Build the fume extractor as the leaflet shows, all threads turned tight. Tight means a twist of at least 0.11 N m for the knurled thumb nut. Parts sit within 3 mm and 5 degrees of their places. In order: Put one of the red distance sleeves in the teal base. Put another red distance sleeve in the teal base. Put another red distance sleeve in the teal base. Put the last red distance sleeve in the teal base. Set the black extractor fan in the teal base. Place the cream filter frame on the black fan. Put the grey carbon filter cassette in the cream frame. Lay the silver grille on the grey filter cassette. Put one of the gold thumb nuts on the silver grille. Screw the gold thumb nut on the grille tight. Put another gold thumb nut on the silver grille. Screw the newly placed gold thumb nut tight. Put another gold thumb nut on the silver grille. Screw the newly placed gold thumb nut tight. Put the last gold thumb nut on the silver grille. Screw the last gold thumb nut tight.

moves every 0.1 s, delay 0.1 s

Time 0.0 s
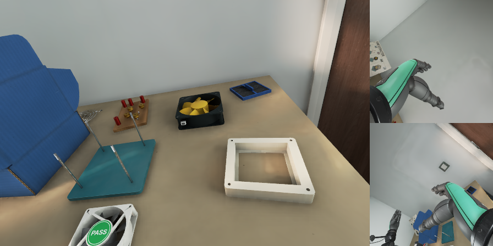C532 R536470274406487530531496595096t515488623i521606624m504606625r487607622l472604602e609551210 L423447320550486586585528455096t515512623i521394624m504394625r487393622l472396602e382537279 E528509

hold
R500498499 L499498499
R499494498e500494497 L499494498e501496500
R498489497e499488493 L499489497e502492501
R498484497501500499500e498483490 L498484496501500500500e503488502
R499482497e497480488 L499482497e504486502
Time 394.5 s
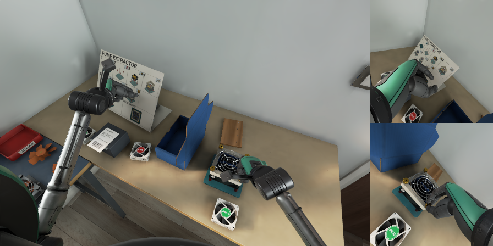C548 R546647318498600500524501597004t514539624i524556625m506559627r490540566l479539559e573603215 L451602377557564551567500426007t515469624i515437625m507456575r490460566l479461560e425603256 E515548

R499503501500560499500t503497501m500496499e477502540
R500503500500540498500m500494498
R501502499500517499500t503499500m500493497
Rm500492497
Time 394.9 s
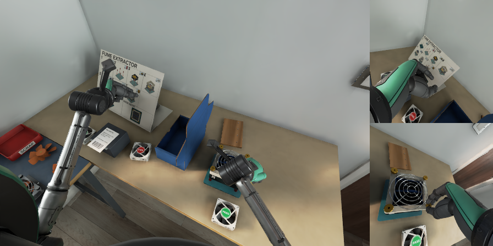C548 R546648318499600500584501553008t515535625i523555625m506561628r490540566l479539559e561606226 L452602377557564551567500426007t515469624i515437625m507456575r490460566l479461560e426603256 E515548

Rm500491496
Rt501502500m499491496
R500498499t501503499i500502500m499491495
R500494499500497500500t500503499m499490495e507499500
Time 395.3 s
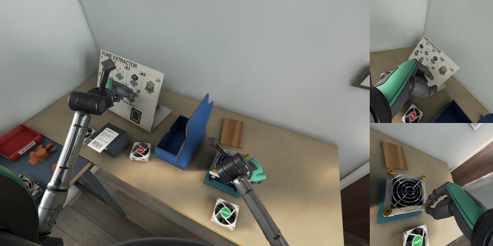C548 R546648318499600500586501551008t516535625i524555625m507560627r490540566l479539559e560606227 L451602377557564551567500426007t515469624i515437625m507456575r490460566l479461560e425603256 E515548

R500493499500476500500t500504499e528496490
R500493500501453500500t499501500e550490482
R500494499501440500500t499500500i500499500m500495497e563482480
R501497498501438500500m500504501e567474487
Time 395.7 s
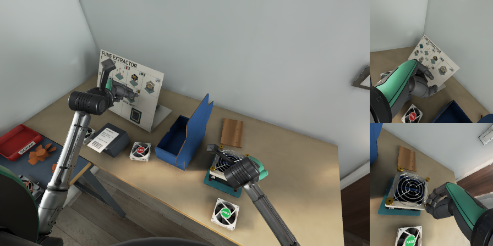C548 R546646318499600499565501576001t516538624i524557625m506551623r490540566l479539559e571604223 L451602377557564551567500426007t515469624i515437625m507456575r490460566l479461560e425603256 E515548

R501498500501437501500m500506503
R501499501500438501500t499500500
R502498501501441501500
R502498501501445501500
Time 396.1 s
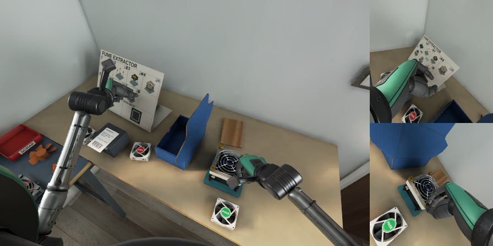C548 R546646317500600499482501598003t516538624i524556625m506556625r490540566l479539559e596592222 L451602377557564551567500426007t515469624i515437625m507456575r490460566l479461560e425603256 E515548

R502498501501448501500
R502498502500450501500
R502499502500449501500
R501499502499444501500
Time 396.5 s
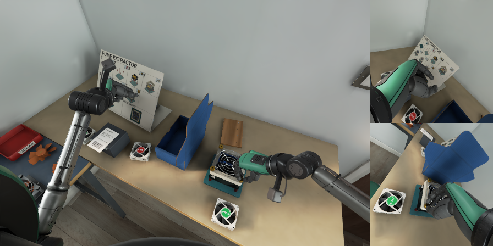C548 R547646317501600500420501560004t515538624i524556625m506556625r490540566l479539559e606580233 L451602377557564551567500426007t515469624i515437625m507456575r490460566l479461560e425603256 E515548

R500500502499440501500
R499504502500437501500
R499507502500448501500
R499507500499491500500
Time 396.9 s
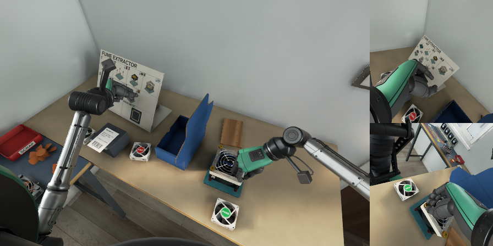C548 R547646318499600501402500482004t515538624i524556625m506556625r490540566l479539559e599579250 L451602377557564551567500426007t515469624i515437625m507456575r490460566l479461560e425603256 E515548

R500507499499535499500
R502506497500558499500e526504454
R503506497500563499500m501503503
R502506498499561500500e511510451
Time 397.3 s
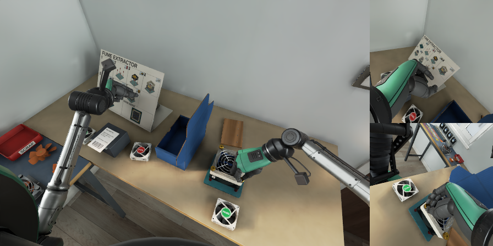C548 R547647318499600501400499506003t514538624i523556625m506555624r490540566l479539559e602580245 L452602377557564551567500426007t515469624i515437625m507456575r490460566l479461560e426603256 E515548

R500506499499559501500t502499501e489529448
R501507499499558500500m500502502e472538449
R503506498499559499500t501500500e462537457
R503506498499561499500t501500500e451536466
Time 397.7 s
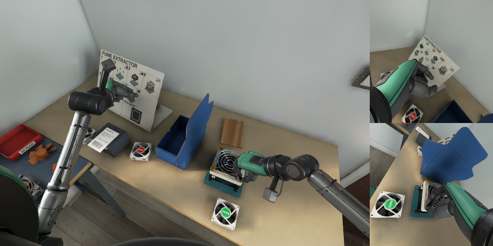C548 R546647318499600500437499577003t514537624i524556625m507555624r490540566l479539559e599588226 L452602377557564551567500426007t515469624i515437625m507456575r490460566l479461560e426603256 E515548

R503507499499563499500m500502502
R504507499499565499500m500501502
R502505499499565500500m500498501e428524499
R500504499499565500500e450513521
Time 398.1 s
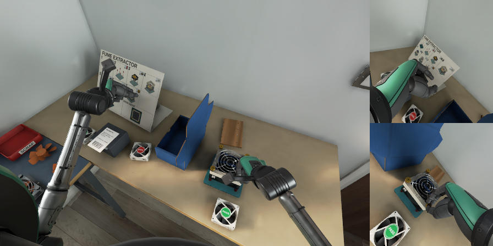C548 R546648318499600500517501599006t515538624i524556625m507561627r490540566l479539559e576602216 L451602377557564551567500426007t515469624i515437625m507456575r490460566l479461560e425603256 E515548

R500504500499564499500m499495498e476503541
R501503500500547498500m499493497e491499537
R502502500500523498500t502501500i500501501m499491496
Rm499490496
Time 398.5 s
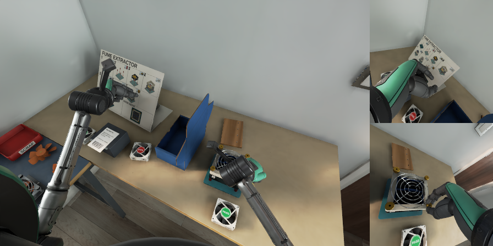C548 R546648318498600500583502555008t514535625i523555625m507563628r490540566l479539559e563605226 L452602377557564551567500426007t515469624i515437625m507456575r490460566l479461560e426603256 E515548

Rt503503500m499490496
Rt502504499m499489495
R501499498t502505499m500489495
R501495498t501506499m500489495
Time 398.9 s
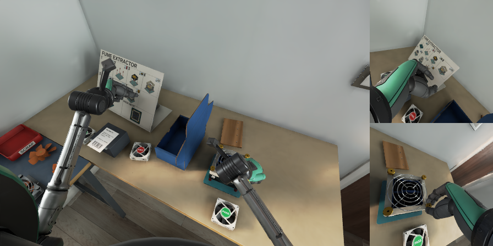C548 R546648318499600500586501551009t515534625i524557626m506560627r490540566l479539559e562605228 L451602377557564551567500426007t515469624i515437625m507456575r490460566l479461560e425603256 E515548

R501493498500484500500m500489494
R501493499500459500500t500506498m499490495e545491483
R500494499501442500500i500499499e563482480
R501496498501438500500t499499500m500498499e567473485
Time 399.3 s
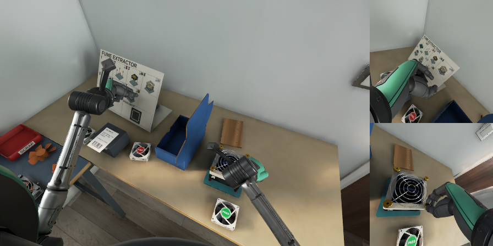C548 R547647317499600499570501571000t516540624i524557626m506553624r490540566l479539559e571604224 L451602377557564551567500426007t515469624i515437625m507456575r490460566l479461560e425603256 E515548

R501499499501437501500t499497501m501505503e564466494
R501499500500437501500m501506503
R502498501501441501500m500505502
R503498502501446501500
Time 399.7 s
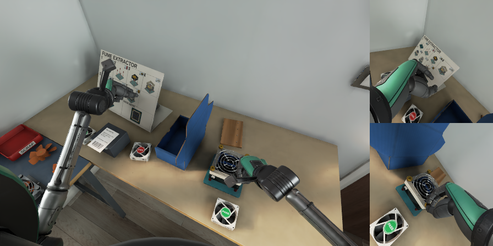C548 R546646317500600499488501599002t516538624i524556625m506554624r490540566l479539559e596591222 L451602377557564551567500426007t515469624i515437625m507456575r490460566l479461560e425603256 E515548

R502498502500450501500
R502498502500450501500
R502499501500450501500
R501499502500446501500
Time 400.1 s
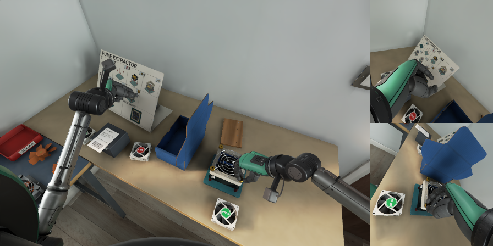C548 R547646317501600499424501565003t516538625i524556625m506556625r490540566l479539559e607579232 L451602377557564551567500426007t515469624i515437625m507456575r490460566l479461560e425603256 E515548

R500499502500441501500
R499500502500438501500
R499502502499438500500
R499506502499454500500
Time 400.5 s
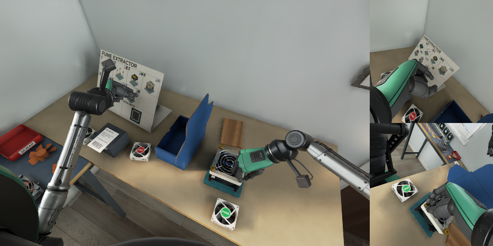C548 R547646317499600501400500491003t516538625i524556625m506556625r490540566l479539559e601578248 L451602377557564551567500426007t515469624i515437625m507456575r490460566l479461560e425603256 E515548

R499509501499478500500
R500510499499503499500
R502511499500520499500m500502502
R503513499500529499500i500501501m500503503e514505478
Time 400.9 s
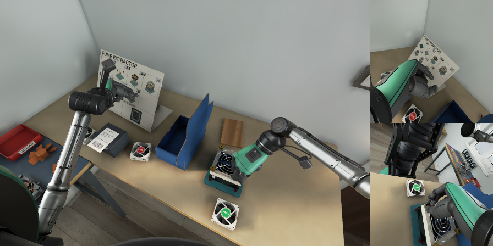C548 R547648318498600500411499455003t515537625i524555625m506554623r490540566l479539559e595578258 L452602377557564551567500426007t515469624i515437625m507456575r490460566l479461560e426603256 E515548

R503514499499532499500
R503516500498533499500m501504504
R503517500498533499500t502502499i500501500m501504505
R504517499498533499500
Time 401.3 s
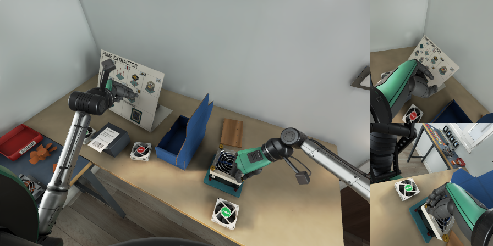C548 R547648318498600501400498495005t513535625i524556626m506554622r490540566l479539559e601579249 L452602377557564552567500426007t515469624i515437625m507456575r490460566l479461560e426603257 E515548

R504517499498532499500t503504499m500505506
R505518499498532499500m500506506
R505518499498533499500t505505499i500499500m500507507
R506518498498533500500m500509507
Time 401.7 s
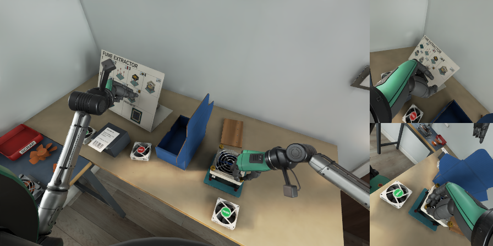C548 R546648319499600502408498538005t512535624i524557625m506553622r490540566l479539559e606579240 L452602377557564552567500426007t515469624i515437625m507456575r490460566l479461560e426604257 E515548

R506518498498532500500t507506500m500509508
R506518497497532500500t507505500m500510508
R506518497497532500500t507504500m499511508
R506514497497524500500t508503499
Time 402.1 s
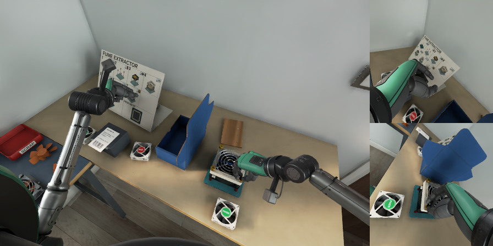C548 R546647319499600502433497574002t512538624i524556625m506553624r490540566l479539559e607580232 L452602377557564552567500426007t515469624i515437625m507456575r490460566l479461560e426603257 E515548

R506506497497512499500m499512507
R506501498497496499500t506503499m500512506
R505497499498481499500t499500500
R504497501499467499500t496498501
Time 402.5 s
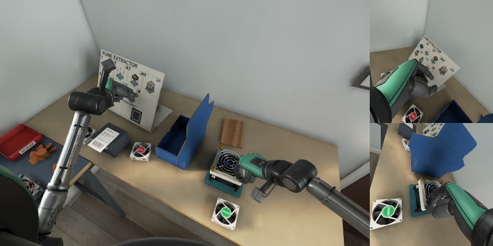C548 R546646317499600501446499584002t520540624i524556625m506557628r490540566l479539559e606582228 L452602377557564551567500426007t515469624i515437625m507456575r490460566l479461560e426603256 E515548

R503499502499458500500t495497501m500506502
R501499502499452500500m500494497
R499499502500446500500m500491495
R499499502500440500500
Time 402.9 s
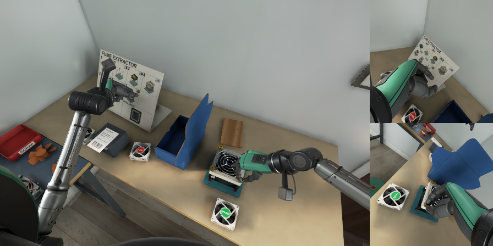C548 R547646317500600500410500544007t515538625i524556625m506564630r490540566l479539559e607577237 L451602377557564551567500426007t515469624i515437625m507456575r490460566l479461560e425603256 E515548

R499501501500437500500m500496497
R499503501500442500500
R500507501499464500500
R500510501499489500500
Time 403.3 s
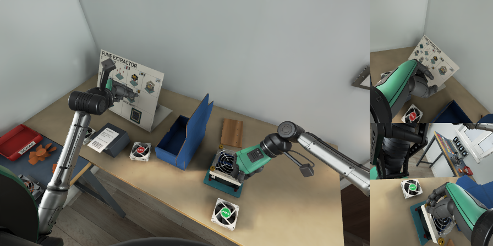C548 R547647317499600501407500463004t515537625i524556625m506556625r490540566l479539559e597577255 L451602377557564551567500426007t515469624i515437625m507456575r490460566l479461560e425603256 E515548

R501511499500511499500
R502512499500524499500
R503514500499531499500i500501500m501502503
R503515500499533499500m501503504
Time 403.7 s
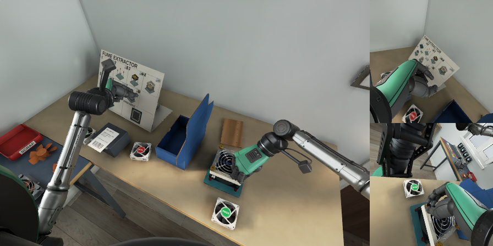C548 R547648318498600501406499467004t514536625i524556625m506555623r490540566l479539559e597578256 L452602377557564552567500426007t515469624i515437625m507456575r490460566l479461560e426603257 E515548

R504516500499533499500t502503499
R504517500499532499500t503503499m500504505e512502476
R505517500499532499500t504504499
R505517499498533499500t506505499m500505506
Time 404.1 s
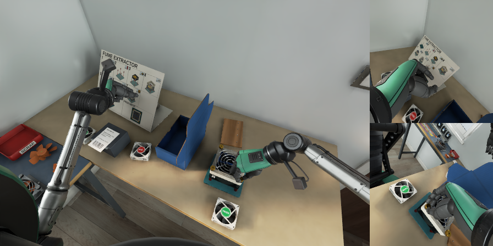C548 R546648319498600501401498510005t511535624i524556625m507554622r490540566l479539559e603579246 L452602377557564552567500426007t515469624i515437625m507456575r490460566l479461560e426604257 E515548

R506518499498533499500
R502502502500488500500t507504500m499506507
Rt507503500m499507507
R501504503
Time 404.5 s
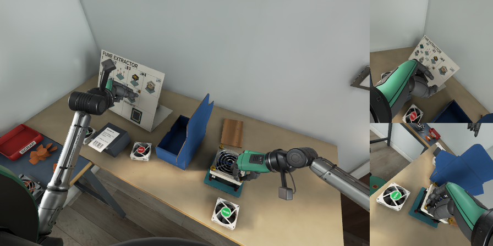C547 R546647319500600502406499534002t515539624i524556625m506555625r490540566l479539559e606578241 L452602378557564552567500426007t515469624i515437625m507456575r490460566l479461560e426604257 E515548

Rt499498500m500501499
Rt496496501m501497496
R499503498t495495502m501496496
R500502500t496495502
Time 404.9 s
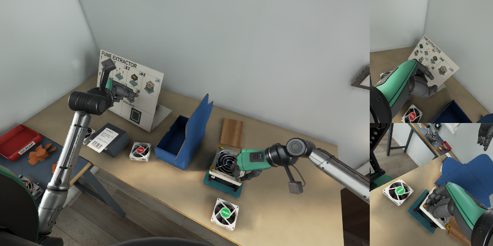C548 R546647318498600501402498522002t518541623i524556625m506559627r490540566l479539559e604578242 L451602377557564551567500426007t515469624i515437625m507456575r490460566l479461560e425603256 E515548

R501502501t497495502
R503501500499507500500
R504501499499515499500t497495501
R504499499499498499500
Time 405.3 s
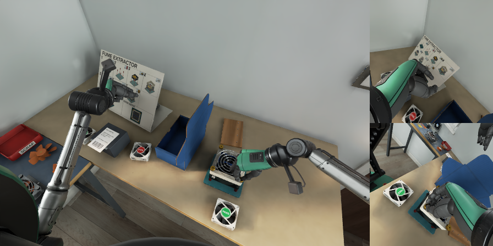C548 R546647318498600501403498524003t515538625i524556625m507556625r490540566l479539559e605578242 L452602377557564551567500426007t515469624i515437625m507456575r490460566l479461560e426603256 E515548

R503497499500467499500t500501499
R501498501500445499500t501502499
R499501502500439500500
R499505502499454500500
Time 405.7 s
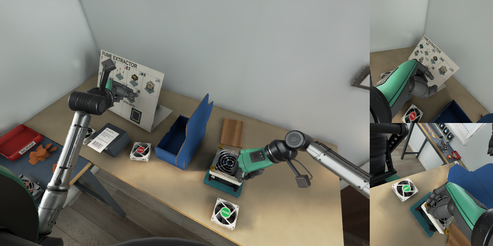C548 R547646318500600501400500491005t514537624i524557625m507556625r490540566l479539559e601577249 L451602377557564551567500426007t515469624i515437625m507456575r490460566l479461560e425603256 E515548

R499509501
R500511499500503499500
R501511499500520499500m500504503
R503512499499529499500
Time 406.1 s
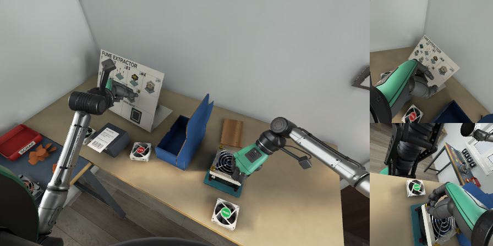C548 R547648318499600500411499455003t514536624i523555625m506553622r490540566l479539559e595577258 L452602377557564551567500426007t515469624i515437625m507456575r490460566l479461560e426603256 E515548

R503513500499532499500t501502500m500506505e515504475
R503515500499533499500m500506505
R504515499499533499500t503503500m500507506
R504516499499533499500t504504500i500501501m500508507
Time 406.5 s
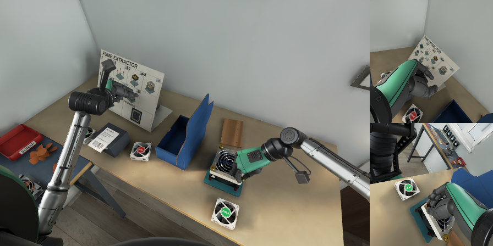C548 R547648319499600501400499495005t512534625i524556625m506553622r490540566l479539559e601578249 L452602377557564552567500426007t515469624i515437625m507456575r490460566l479461560e426603257 E515548

R504517499498533500500t506505500m500508507
R505517498498533500500t507506499m500509507
R505517498498533500500t509508499m500510508
R505517498498532499500t509509498i500499499
